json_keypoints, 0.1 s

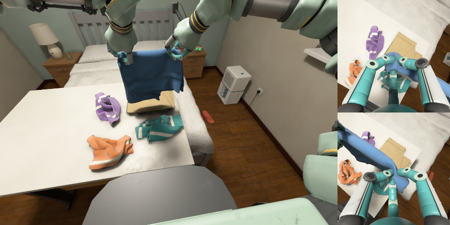R 615 -99 1190, 52 41 -75, 23 -91 -33, 2, tips 0 -7 145, 11 10 145, -6 0 143. L 615 94 1190, 56 24 -79, 78 -49 40, 6, tips 0 13 144, 7 -1 145, -11 -8 143. Base. Head -8 48. Camera 107 -16 1409, 66 -9 -75, -14 -99 0
{"right": {"points": [552.1, -148.1, 1280.3, 612.3, -89.2, 1194.0, 617.4, -109.7, 1186.6], "thumb": [0.0, -6.7, 144.7], "index": [11.2, 9.8, 144.9], "middle": [-6.0, 0.2, 143.0]}, "left": {"points": [548.6, 65.1, 1285.7, 625.4, 88.1, 1195.5, 605.2, 100.7, 1185.3], "thumb": [0.0, 12.7, 143.9], "index": [6.5, -1.5, 144.6], "middle": [-10.9, -8.0, 143.2]}, "base": [0.0, 0.0, 0.000], "head": [-0.141, 0.836]}

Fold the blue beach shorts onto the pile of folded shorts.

{"right": {"points": [550.8, -145.8, 1281.4, 608.5, -76.6, 1199.0, 618.9, -118.0, 1183.9], "thumb": [0.0, 16.8, 127.5], "index": [-17.6, -10.3, 119.5], "middle": [21.9, -12.2, 119.7]}, "left": {"points": [547.4, 67.7, 1286.4, 629.9, 87.2, 1199.1, 598.5, 106.8, 1183.1], "thumb": [0.0, -9.1, 130.0], "index": [-24.1, 13.5, 117.6], "middle": [14.6, 8.2, 122.1]}, "base": [0.0, 0.2, 0.000]}
